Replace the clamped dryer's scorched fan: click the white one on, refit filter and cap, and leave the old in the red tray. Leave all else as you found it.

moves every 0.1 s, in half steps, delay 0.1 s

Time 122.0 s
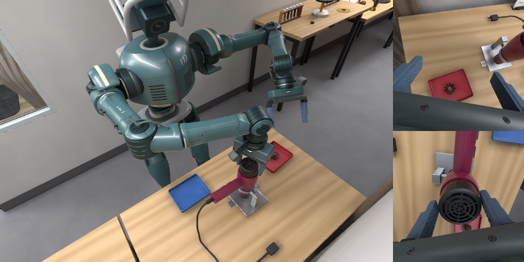C546 R533657354499600500419499559060e459603343 L575645392510574434401500485110e577610502

R503500496499500498460
R503500496499508498490
R503500496500546500490
R503500496500586500490
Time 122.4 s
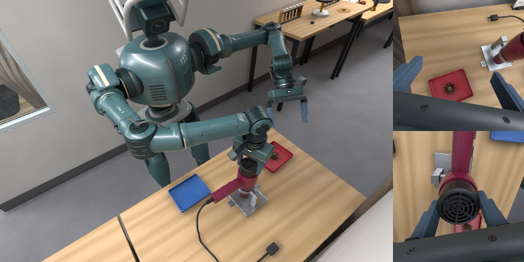C546 R533657354499600500428499570059e459603343 L575645392510574434401500485110e577610502

R503500496500604500500
R503500496500608500500
R503500496500610500500
R503500496500608500500
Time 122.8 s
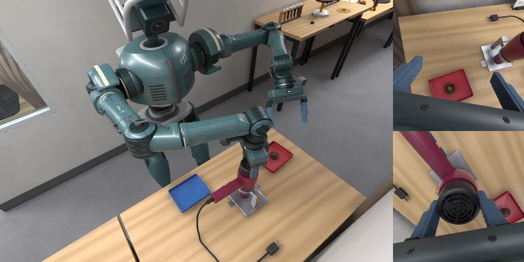C546 R533657354500600500500500600059e459603343 L575645392510574434401500485110e577610502

R503500496500608500500
R504500498500610500500
R504500498500608500500
R502500499500608500500e501486502
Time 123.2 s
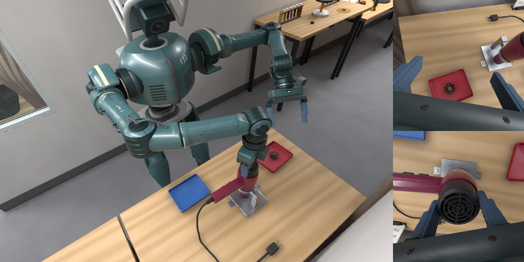C546 R533658354500600500573500569059e458602343 L574645391510574434401500485110e577610502

R504500498501608502500
R504500498501608502500
R504500500501608502500
R504500500501608502500
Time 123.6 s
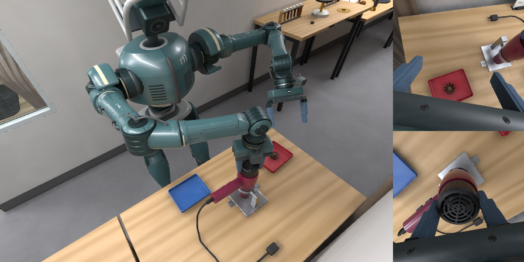C546 R533658354500600500600500505059e458600343 L574645391510574434401500485110e577610502

R504500500501610502500
R504500500501610502500
R504500500501608502500
R504500500501600502500
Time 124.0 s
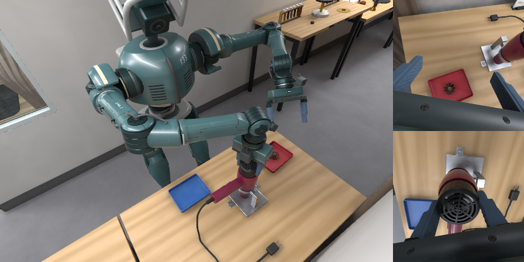C546 R533658354500600499564499423059e458598343 L574645392510574434401500485110e577610502

R506500499503564501500
hold
hold
hold
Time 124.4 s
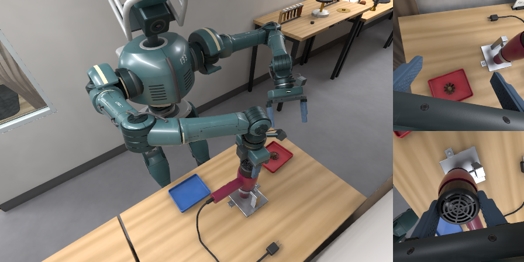C546 R532658354500600499541499409059e458598344 L574645392510574434401500485110e577610502

R506498499502502499514
hold
hold
hold
R498500501500476500500
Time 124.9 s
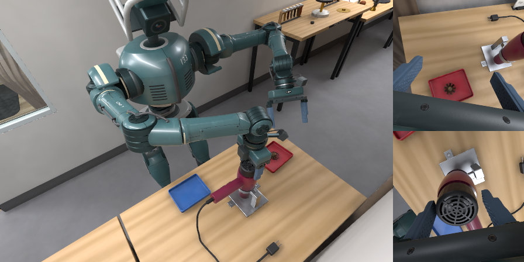C546 R534658354500600500540500408073e459597344 L575645391510574434401500485110e577610502

R500502500500432500500
R500502500500402500500
R500500500500394500500
R499500498500394500500
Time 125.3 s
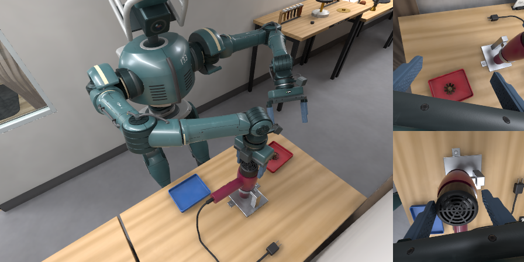C546 R533658354500600500582500442073e459599344 L575645391510574434401500485110e577610502

R500500500500394500500
R500500500500394500500
R500500500499392498500
R500500500499392498500
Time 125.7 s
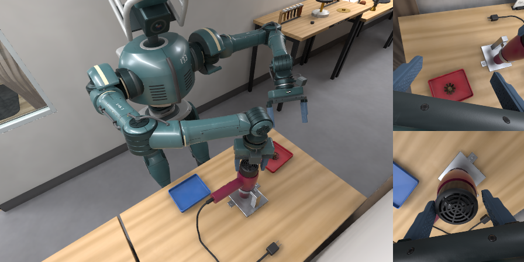C546 R533658354500600500600500509073e459600343 L575645391510574434401500485110e577610502

R500500500500394500500
R500500500500394500500
R500500500499394498500
R500500500499394498500
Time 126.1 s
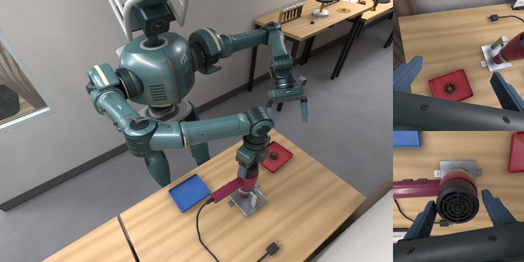C546 R533658354500600500553500585073e459602343 L575645391510574434401500485110e577610502

R500500500500392500500
R500500500500392500500
R500500500500394500500
R500500500500394500500
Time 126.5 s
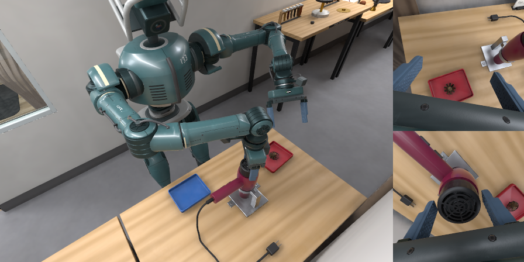C546 R533658354500600500484500599073e459602343 L575645391510574434401500485110e577610502

R500500500500394500500
R500500500500418500500
R500500500500460500500
hold
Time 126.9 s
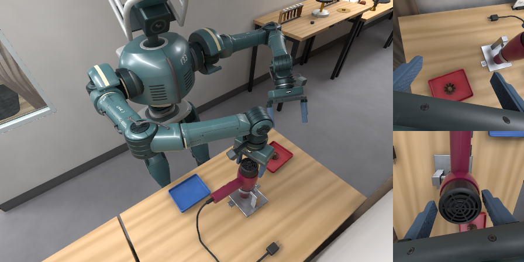C546 R533658354499600500420500560073e459603343 L575645391510574434401500485110e577610502

hold
R500500500500502500460
R500500500500500500460
R500500500500500500460
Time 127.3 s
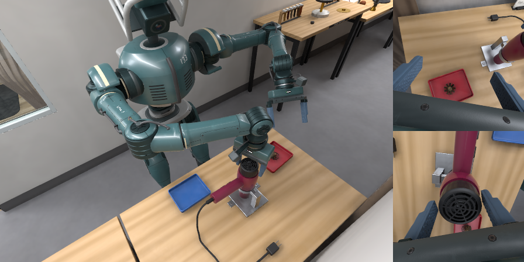C546 R533658354499600500419499559063e459603343 L575645391510574434401500485110e577610502

R503500496499502498460
R503500496499502498490
R503500496499500498490
R503500496499524498490
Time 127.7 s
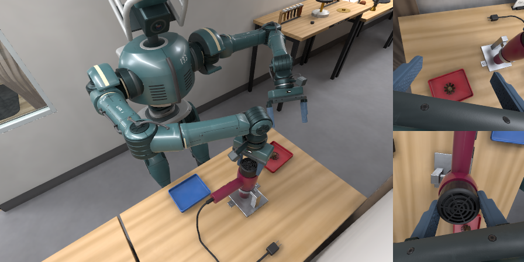C546 R533658354499600500419499559058e459603343 L575645392510574434401500485110e577610502

R503500496499568498500
R503500496499598498500
R503500496499608498500
R503500496499608498500
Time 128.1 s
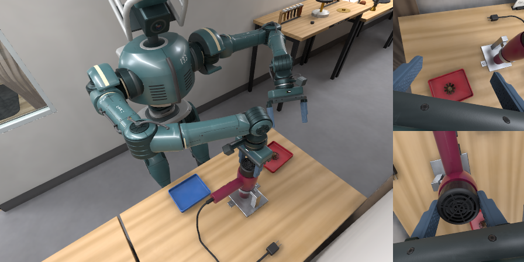C546 R533658354499600500460499592058e459603343 L575645392510574434401500485110e577610502

R504500498500608500500
R504500498498608501500
R504500498498608501500
R504500498500608500500
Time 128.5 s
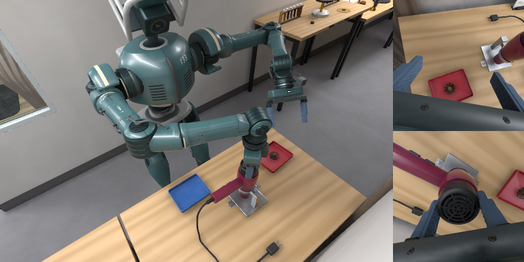C546 R533658354500600500539500592058e458602343 L574645391510574434401500485110e576610502

R504500498500608500500
R504500498498608501500
R504500498501608502500
R504500498501608502500
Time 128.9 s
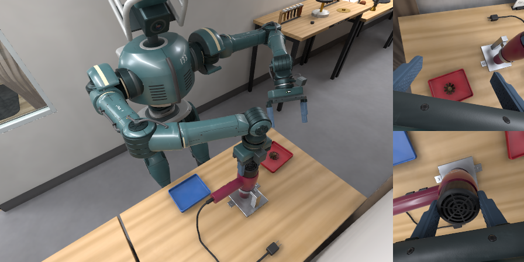C546 R533658354500600500594500535058e458601343 L574645391510574434401500485110e577610502

R504500498501608502500e504486504
R504500498501610502500
R504500500501610502500
R504500500501608502500
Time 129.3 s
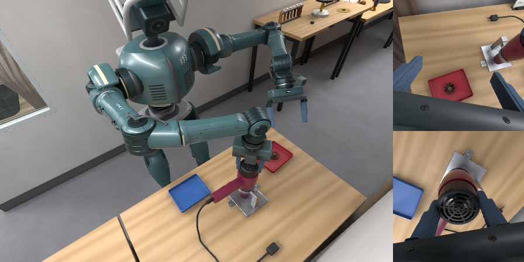C546 R533658354501600500594499465058e458599343 L574645392510574434401500485110e577610502

R504500500501608502500
R505500497503588501500
R502500495502550499490
R500500496500520500490
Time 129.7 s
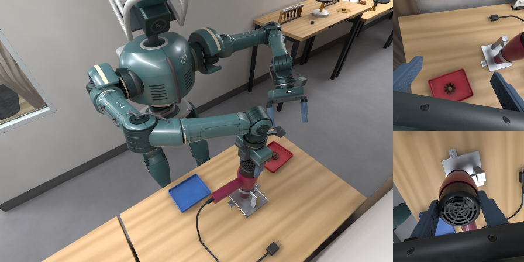C546 R533658354500600500545500411059e459598344 L575645392510574434401500485110e577610502

R503500496500508500490
R503500496500506500500
hold
hold
R503500496500506500522
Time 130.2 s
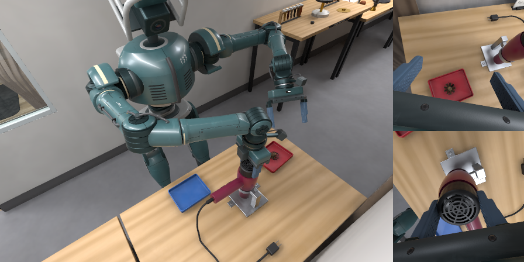C546 R533658354500600500543500410058e459598344 L575645392510574434401500485110e577610502

hold
hold
hold
hold
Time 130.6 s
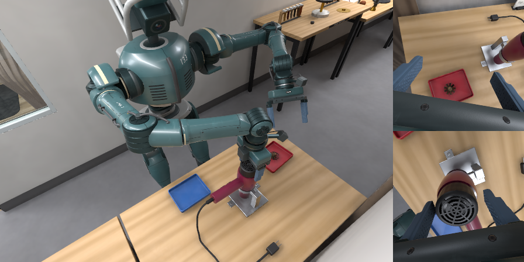C546 R533658353500600500541500409080e459598344 L575645391510574434401500485110e577610502

hold
R500488500
R500470500
R491454500499498498530
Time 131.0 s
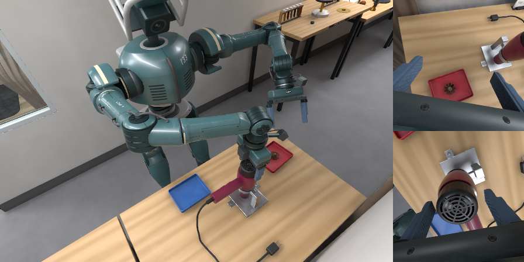C546 R533655354500600500540500409080e459596344 L575645391510574434401500485110e577610502

R476444496496496497500
R468450494491490495500
R464472491484482490500
R459490489480476486500
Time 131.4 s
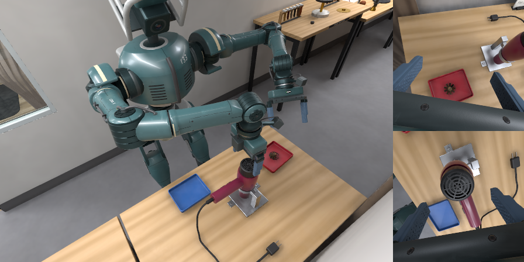C546 R527646352505600493547491412108e451590340 L575645391510574434401500485110e576610502

R452494488479474484500
R446494489477474485500
R443494488478476486500
R443496488480476486500
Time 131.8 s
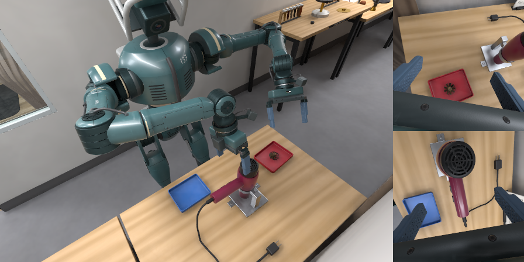C546 R515644350520596478561471426110e435586334 L575645391510574434401500485110e576610502

R443494488480474486500
R443494488478474486500
R444494490477474485500
R446494491478476486500
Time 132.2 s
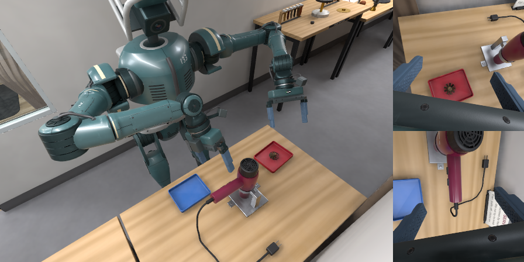C546 R503643347536588468569452446110e416586330 L575645391510574434401500485110e576610502

R448494490480478487500
R458496492484480490500
R471498494488486493500
R483498497493492495500
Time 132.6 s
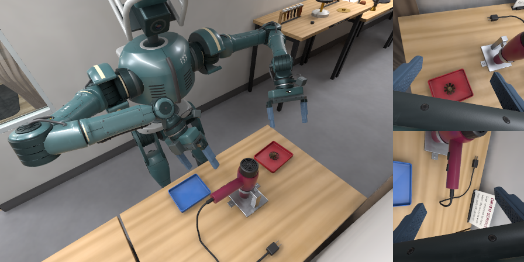C546 R494642345548580464571440464110e401589330 L575645391510574434401500485110e576610502

hold
hold
hold
hold
